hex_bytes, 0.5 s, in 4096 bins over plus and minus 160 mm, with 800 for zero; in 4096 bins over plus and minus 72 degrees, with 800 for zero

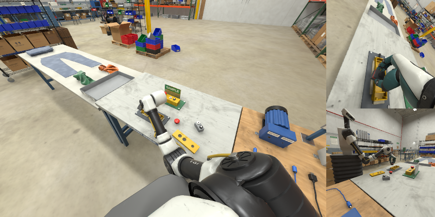R -95 560 510, 0 100 -1, -57 0 82, 24, tips 15 26 124, 24 64 126, 6 65 125, -10 43 56, -22 42 51. Base. Head -30 45. Camera 648, 0 71 70, 100 0 0

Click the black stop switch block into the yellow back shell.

8027F77FB800800800E8980080080080080080080080080080080080080080080081C7F6817800800
